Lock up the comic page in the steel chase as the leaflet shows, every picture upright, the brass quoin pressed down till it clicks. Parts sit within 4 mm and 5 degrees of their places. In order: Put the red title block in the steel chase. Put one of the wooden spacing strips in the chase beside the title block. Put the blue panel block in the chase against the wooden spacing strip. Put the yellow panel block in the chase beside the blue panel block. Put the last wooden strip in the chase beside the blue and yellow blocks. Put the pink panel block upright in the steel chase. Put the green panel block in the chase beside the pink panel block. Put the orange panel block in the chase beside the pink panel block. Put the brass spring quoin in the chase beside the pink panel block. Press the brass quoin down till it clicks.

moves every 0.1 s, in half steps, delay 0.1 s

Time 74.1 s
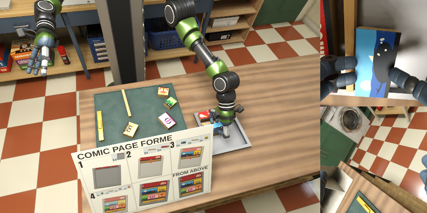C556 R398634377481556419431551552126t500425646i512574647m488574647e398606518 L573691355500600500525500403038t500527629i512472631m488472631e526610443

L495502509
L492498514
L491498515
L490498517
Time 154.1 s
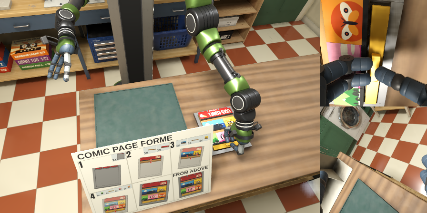C556 R412644381481556419431551552126t500425646i512574647m488574647e413616522 L585691337498600503524504403003t500510629i512490631m488490631e546608426

hold
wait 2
Lt500495497i500504498m500504498
L499496502t500499500i500501500m500501500
L499494502t500502500i500498500m500498500
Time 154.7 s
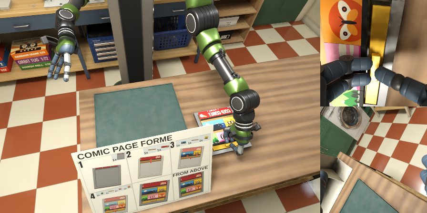C556 R412644381481556419431551552126t500425646i512574647m488574647e413616522 L585692336498600503524504403003t500510629i512490631m488490631e546608426

L499492502t500503500i500497500m500497500
L500490500507500500500t500505500i500494500m500494500
L499490497513498501500i500496500
L499490495513498501500t500503500m500497499
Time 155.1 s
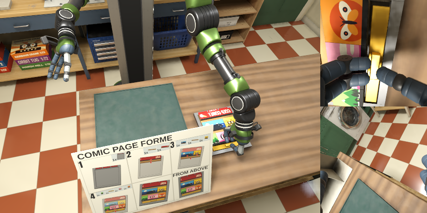C556 R412644381481556419431551552126t500425646i512574647m488574647e413616522 L585691336498600504524504403007t500512629i512488631m488488631e546607426

hold
hold
Lt500501501
hold
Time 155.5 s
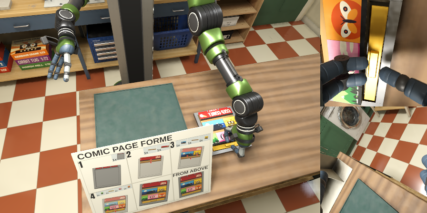C556 R412644381481556419431551552126t500425646i512574647m488574647e413617522 L585690336498599510525510404014t500515629i512485631m488485631e548604421

Lt500497500i500505499m500504500
Lt500495500i500506499m500505500
Lt500495500
Lt500495500i500505500m500505500
